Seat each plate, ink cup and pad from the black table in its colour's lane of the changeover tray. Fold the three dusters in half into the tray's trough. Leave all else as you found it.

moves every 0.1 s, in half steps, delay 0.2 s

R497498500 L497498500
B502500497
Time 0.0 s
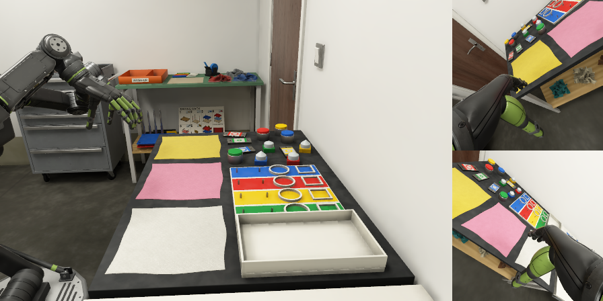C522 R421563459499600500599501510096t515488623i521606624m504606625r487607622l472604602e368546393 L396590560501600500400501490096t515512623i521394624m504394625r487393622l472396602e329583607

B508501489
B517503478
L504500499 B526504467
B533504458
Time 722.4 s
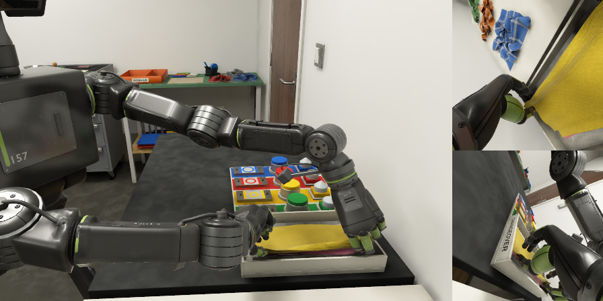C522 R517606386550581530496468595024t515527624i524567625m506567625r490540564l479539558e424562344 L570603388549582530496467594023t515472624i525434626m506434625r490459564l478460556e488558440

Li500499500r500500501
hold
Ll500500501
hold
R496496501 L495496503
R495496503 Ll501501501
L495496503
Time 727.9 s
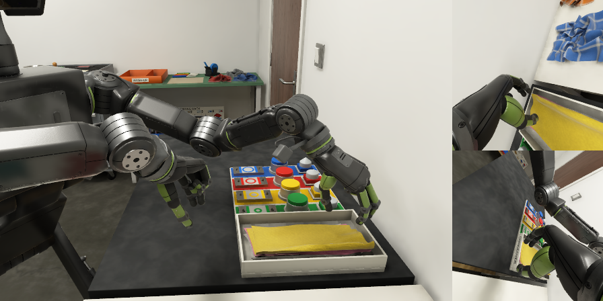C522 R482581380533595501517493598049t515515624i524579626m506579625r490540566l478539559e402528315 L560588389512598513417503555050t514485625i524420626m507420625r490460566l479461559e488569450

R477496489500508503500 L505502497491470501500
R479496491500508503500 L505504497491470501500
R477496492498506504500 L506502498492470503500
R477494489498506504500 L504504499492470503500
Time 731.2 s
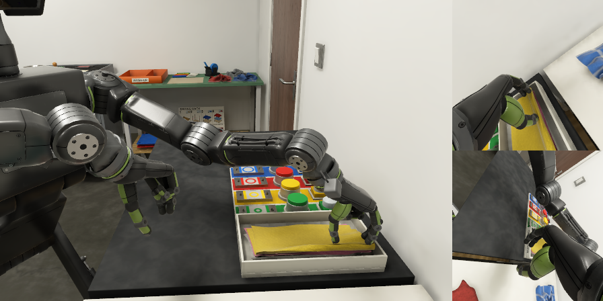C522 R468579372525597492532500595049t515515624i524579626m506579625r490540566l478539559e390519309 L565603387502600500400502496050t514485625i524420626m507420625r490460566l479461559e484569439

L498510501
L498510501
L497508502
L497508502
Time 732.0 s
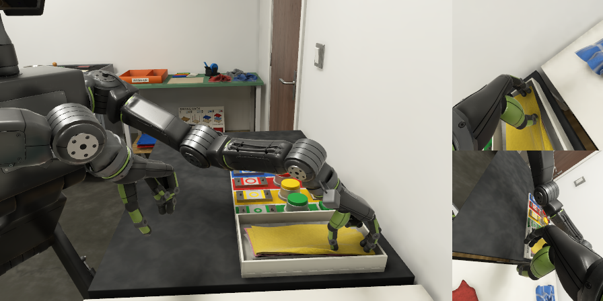C522 R468579372525597492532500595049t515515624i524579626m506579625r490540566l478539559e390519309 L565608387502600500400502496050t514485625i524420626m507420625r490460566l479461559e483571439

L496504501
L498504501
L498504501
L498504501
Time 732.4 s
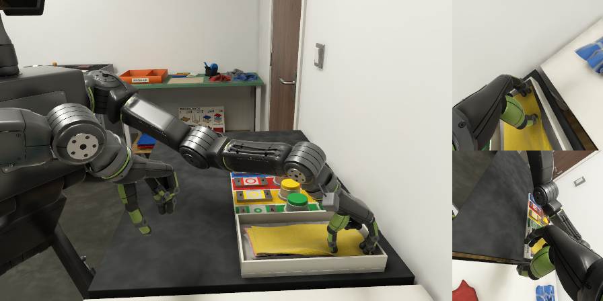C522 R468579372525597492532500595049t515515624i524579626m506579625r490540566l478539559e390519309 L564609387502600500400502496050t514485625i524420626m507420625r490460566l479461559e483572440

L497504502
L497504502
L497504502
Lt501501500
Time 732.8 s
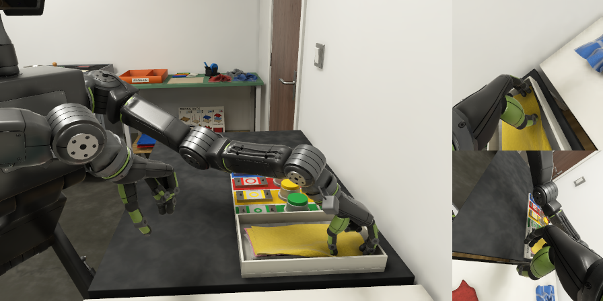C522 R468579372525597492532500595049t515515624i524579626m506579625r490540566l478539559e390519309 L565610387502600500400502496050t514485625i524420626m507421625r490460566l479461559e483572439

L498500501
hold
hold
hold
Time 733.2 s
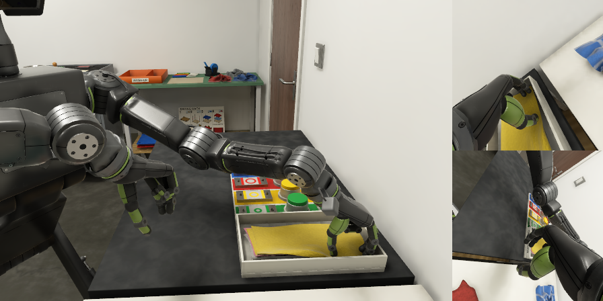C522 R468579372525597492532500595049t515515624i524579626m506579625r490540566l478539559e390519309 L565611387502600500400502496050t515486624i524420626m506421625r490460566l479461559e483572439

hold
L497502502
hold
L498502501
L498504501
Lm499499501
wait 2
L497504502
Lt500501500
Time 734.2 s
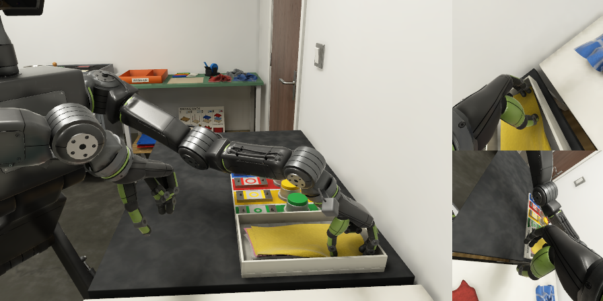C522 R468579372525597492532500595049t515515624i524579626m506579625r490540566l478539559e390519309 L565611387502600500400502496050t515486624i524420626m506421625r490460566l479461559e483572439

hold
Lm501498501
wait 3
L498490501
L497482502
L498470504m500499500
L496460505t500499500m500500499
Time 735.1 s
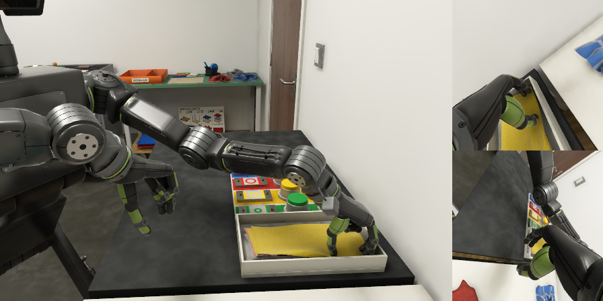C522 R468579372525597492532500595049t515515624i524579626m506579625r490540566l478539559e390519309 L564610387502600500400502496051t515486624i524420626m507420626r490460566l479461559e483572439

L494452502500500500500m500501499
L490456503
L477470502
L464486501
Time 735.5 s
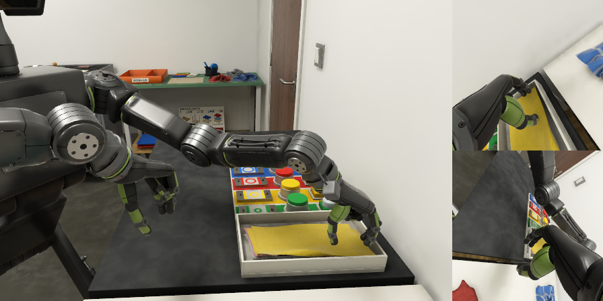C522 R468579372525597492532500595049t515515624i524579626m506579625r490540566l478539559e390519309 L564601388502600500400502496051t515486624i524420626m507420625r490460566l479461559e484570440

L456494500
L454494501
L454496501
L453496499501498502500
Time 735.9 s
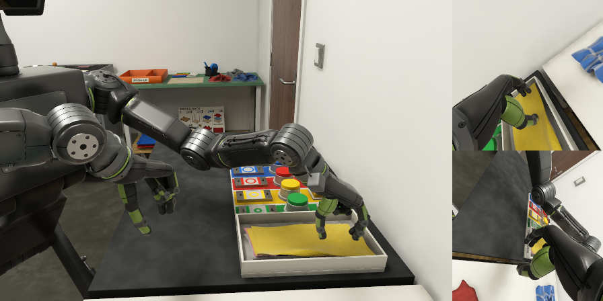C522 R468579372525597492532500595049t515515624i524579626m506579625r490540566l478539559e390519309 L555599387502600500400502496050t515486624i524420626m507420625r490460566l479461559e482576443

L453496499
L453496499
L456498500
L461498501
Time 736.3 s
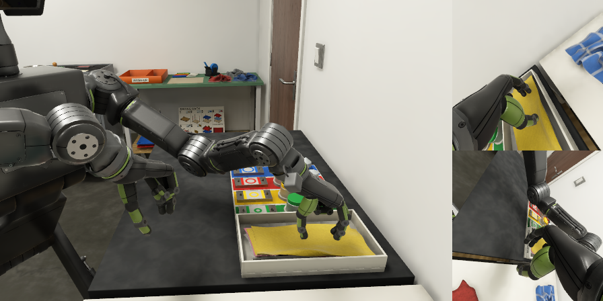C522 R468579372525597492532500595049t515515624i524579626m506579625r490540566l478539559e390519309 L547599387501600500400501495050t515486624i524420626m507420625r490460566l479461559e481580445

L468496500
L477496499
L487496499
L496498501
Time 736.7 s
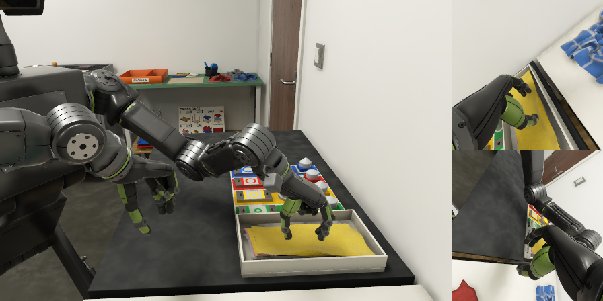C522 R468579372525597492532500595049t515515624i524579626m506579625r490540566l478539559e390519309 L539599387501600500400501495050t515486624i524420626m507420625r490460566l479461559e478584446

hold
hold
R498498501
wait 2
L494500502
L490502500
L487502499499502498500
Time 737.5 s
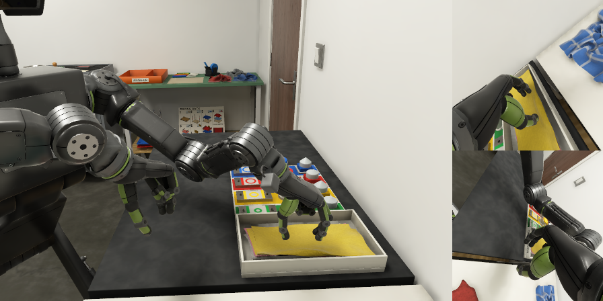C522 R468579372525597492532500595049t515515624i524579626m506579625r490540566l478539559e390519309 L538599387501600500400501496050t515486624i524420626m507420625r490460566l479461559e478585446

L487502499
L488504501
L488502501
L487504499
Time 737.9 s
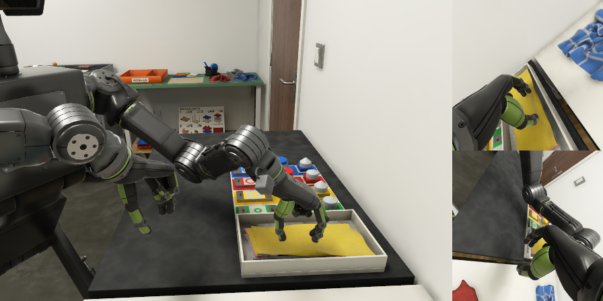C522 R468579372525597492532500595049t515515624i524579626m506579625r490540566l478539559e390519309 L536600386502600500400502496050t515486624i524420626m507420625r490460566l479461559e477586447

L487504499
L490506500
L496508501
L496510501
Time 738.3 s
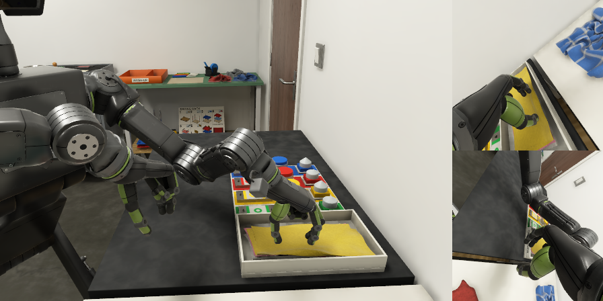C522 R468579372525597492532500595049t515515624i524579626m506579625r490540566l478539559e390519309 L534601386502600500400502496050t515486624i524420626m507420625r490460566l479461559e477587447

L497508502
L498508501
L498508501
L498510501
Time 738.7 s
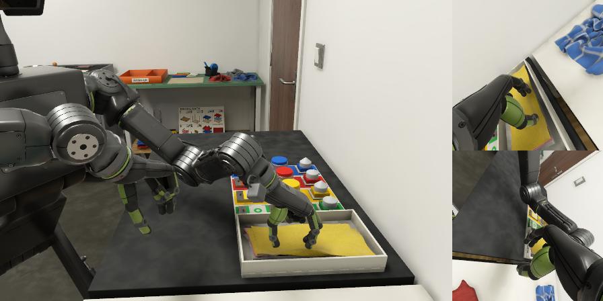C522 R468579372525597492532500595049t515515624i524579626m506579625r490540566l478539559e390519309 L533603386502600500400502496050t515486624i524420626m507420625r490460566l479461559e476589447

L498510501e502500506
L498510501
L498508501
L498510501
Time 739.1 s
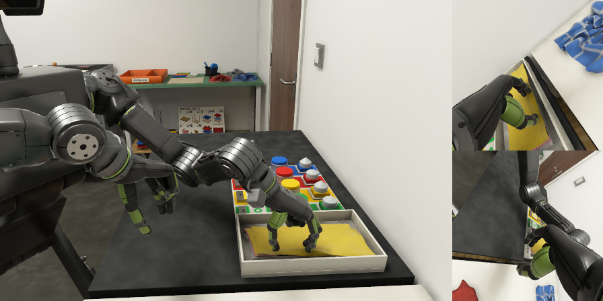C522 R468579372525597492532500595049t515515624i524579626m506579625r490540566l478539559e390519309 L533606386502600500400502496050t515486624i524420626m507420625r490460566l479461559e475589448

L498508501
L498508501
L498506501
L498506501
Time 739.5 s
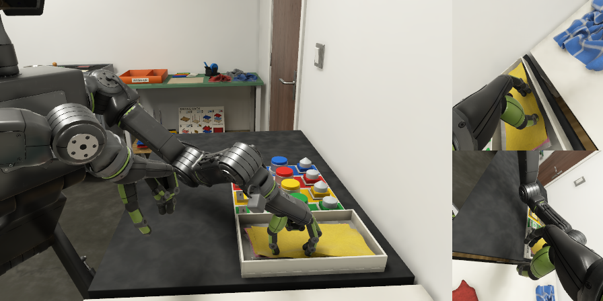C522 R468579372525597492532500595049t515515624i524579626m506579625r490540566l478539559e390519309 L534609386502600500400502496050t515486624i524420626m507420625r490460566l479461559e475590449

hold
hold
hold
hold
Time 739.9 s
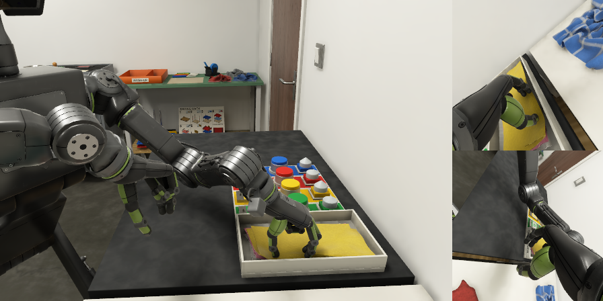C522 R468579372525597492532500595049t515515624i524579626m506579625r490540566l478539559e390519309 L534610386502600500400502496050t515486624i524420626m507420625r490460566l479461559e475591449

L498500501
L498504501
L498506501
L498504501
L498502501
L498502501
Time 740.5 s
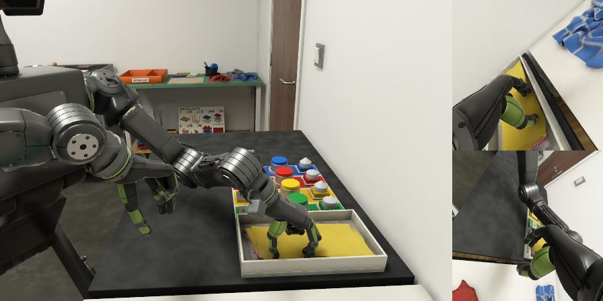C522 R468579372525597492532500595049t515515624i524579626m506579625r490540566l478539559e390519309 L534611386502600500400502496050t515486624i524420626m507421625r490460566l479461559e474591449

L498502501
hold
L498504501
Lt500501500
hold
Lm499499501
Lt501500500
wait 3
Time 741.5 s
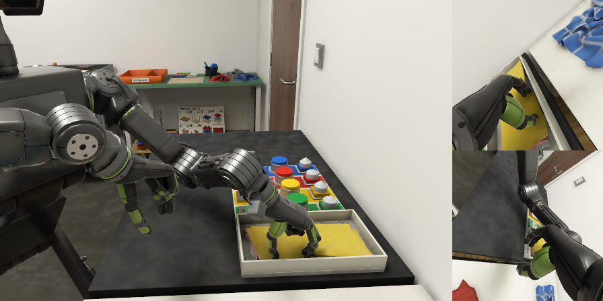C522 R468579372525597492532500595049t515515624i524579626m506579625r490540566l478539559e390519309 L534611386502600500400502496050t515486624i524420626m506421625r490460566l479461559e474591449

L498492501m500499500
L498486501m501499500
L498476501
L497466502
L497462502
L497462500m500501500
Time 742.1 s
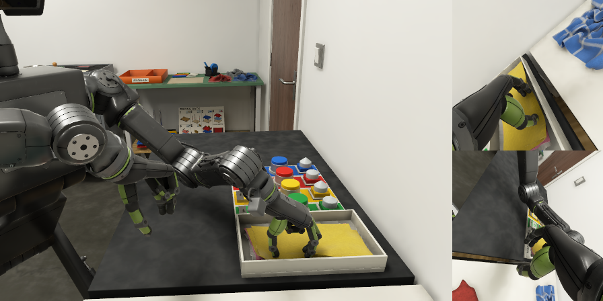C522 R468579372524597492532500595049t515515624i524579626m506579625r490540566l478539559e390519309 L534609386501600500400501496051t515486624i524420626m506420625r490460566l479461559e475590449

L497464500
L497468500
L498474501
L498482501
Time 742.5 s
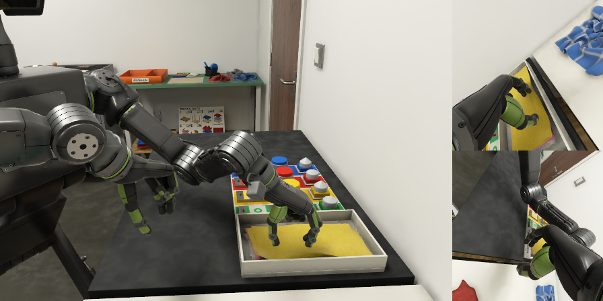C522 R468579372525597492532500595049t515515624i524579626m506579625r490540566l478539559e390519309 L533601386502600500400502496050t515486624i524420626m507421625r490460566l479461559e476588447

L498490501
L498494501
hold
hold
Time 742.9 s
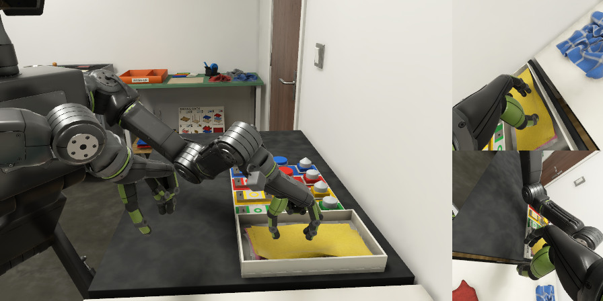C522 R468579372525597492532500595049t515515624i524579626m506579625r490540566l478539559e390519309 L533598386502600500400502496050t515486624i524420626m507421625r490460566l479461559e477586446

Rt500494500i500505500m500506500 L495484506t500506500i500494500m500494500
Rt500482500i500517500m500517500 L489468513t500518500i500483500m500482500
Rt500481500i500519500m500519500 L484452516t500519500i500481500m500481500
L480446519
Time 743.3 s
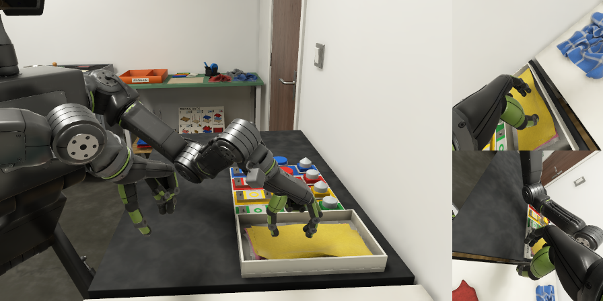C522 R468579372525597492532500595061t515509625i524585626m507585625r490540566l478539559e390519309 L532594387502600500400502496063t515492625i524414626m507415626r490460566l479461559e478585447

Rt500494500 L474446526
L470450526500502500500e539458544
L462462532500508500500e558434581
L454474542501514502500e548438591
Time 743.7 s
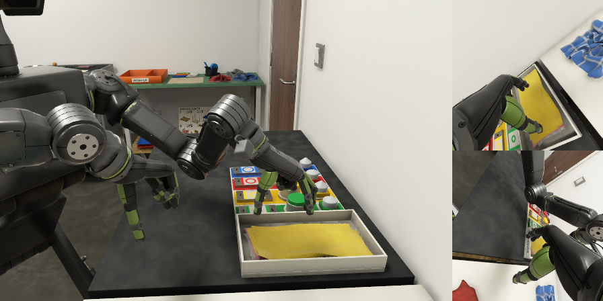C522 R468579372525597492532500595089t515494625i524599626m507599625r490540566l478539559e390519309 L527583391502600499400502497090t515506624i524400626m507401625r490460566l479461559e482581451

L447484543501518502500e528456578
L443486541500518503500e517466569
L440488540501518504500e512472565
L441488542501518504500e506476557
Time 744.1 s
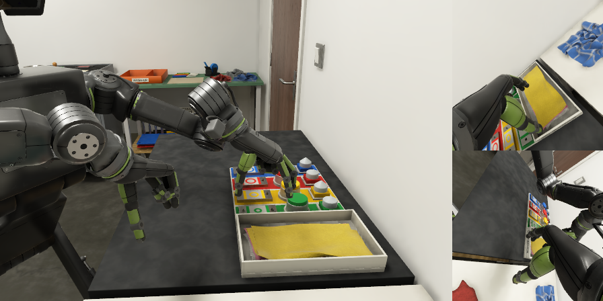C522 R468579372524597492532500595089t515494625i524599626m507599625r490540566l478539559e390519309 L516579400503600500400503509090t515506624i524400626m507401625r490460566l479461559e489570469

L443488541501518502500e503480552
L443486541501518502500e503472552
L443486541500518503500e502464558
L443486541500518503500e499460557
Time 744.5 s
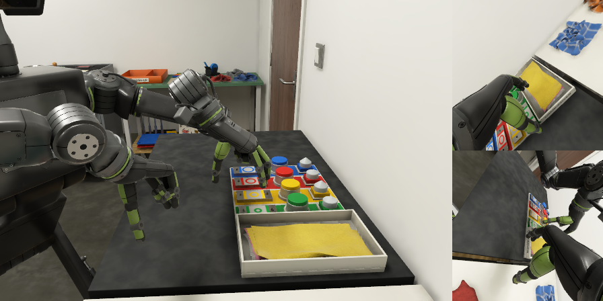C522 R468579372525597492532500595089t515494625i524599626m507599625r490540566l478539559e390519309 L504577409502600500402502522090t515506624i524400626m507401625r490460566l479461559e490565481

L445488537501516502500e498460553
L452490532501514502500e496464547
L461490525500512503500e494474536
L473492517500508503500e496484525
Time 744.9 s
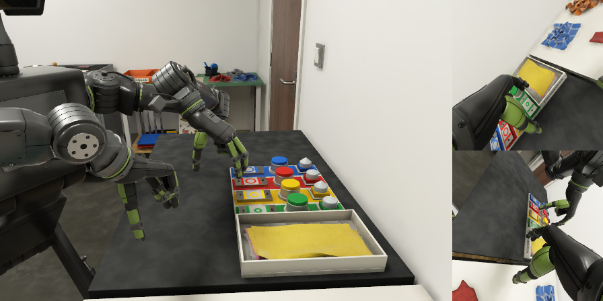C522 R468579372525597492532500595089t515494625i524599626m507599625r490540566l478539559e390519309 L492575417501600500406501534090t515506624i524400626m507401625r490460566l479461559e489556492

L484496509e498488514
Le500496503
hold
hold
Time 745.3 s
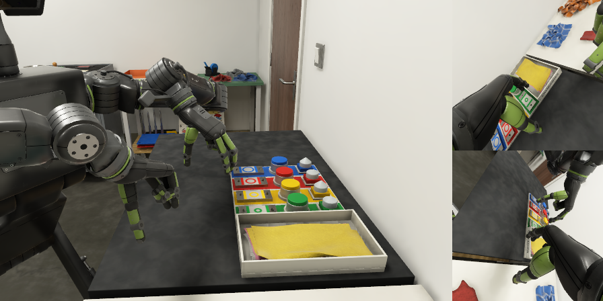C522 R468579372525597492532500595089t515494625i524599626m507599625r490540566l478539559e390519309 L489574419500600500407500537090t515506624i524400626m507401625r490460566l479461559e488554496

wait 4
R496498498
hold
hold
hold
